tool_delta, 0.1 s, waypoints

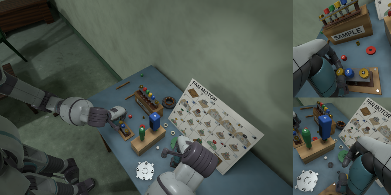R 101 798 298, -29 95 -10, 31 20 93, 8, tips 24 38 133, 26 78 136, 9 54 92. L -169 949 559, 0 100 1, -43 0 -90, 6, tips 24 -38 133, 27 -75 135, 9 -55 81. Base. Camera 999, -1 79 62, 100 2 0

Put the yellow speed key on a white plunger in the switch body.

R501500500500500500501t500499500i501499500m500500499 L500500501500500500494t500498499i500503499m500500500 B500500500
